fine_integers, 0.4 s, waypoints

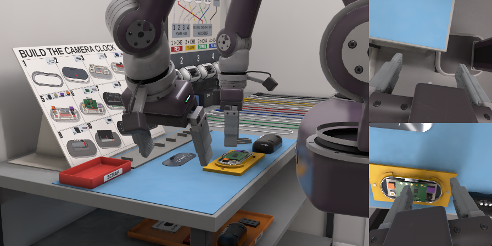R 349 -311 832, 0 1 -100, 20 -98 0, 66. L 336 77 900, -5 -50 -87, -99 11 -1, 94. Base. Camera 71 734 1089, 35 -92 -20, -93 -35 0
34873,-31074,83249,-31206,-3156,-16,6643,33638,7723,89985,18103,-20223,4909,9385,0,0,0

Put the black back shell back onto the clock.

31473,-38402,83190,-28549,-13104,-68,6643,33633,7701,89987,18110,-20234,4911,9385,1,1,2
